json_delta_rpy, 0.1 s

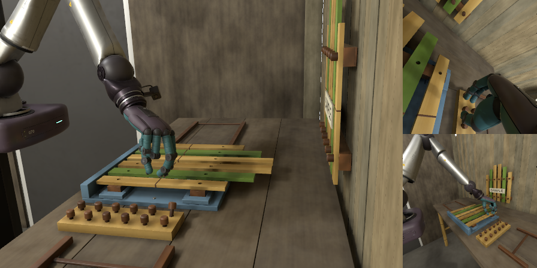R 549 -149 95, -2 -24 -97, 94 -35 6, 23, tips 15 28 124, 24 65 125, 6 67 125, -10 40 66, -21 39 59. Base. Camera 837 -834 362, -25 93 -26, 97 25 -5

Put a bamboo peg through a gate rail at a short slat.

{"arm": {"position": {"x": 6.6, "y": -7.1, "z": -0.4}, "rotation": {"roll": -1.4, "pitch": 0.0, "yaw": 0.1}, "thumb": {"thumb_x": 0.1, "thumb_y": -4.3, "thumb_z": 0.6}, "index": {"index_x": 0.0, "index_y": 2.2, "index_z": 0.6}, "middle": {"middle_x": 1.0, "middle_y": 1.6, "middle_z": 1.0}}}
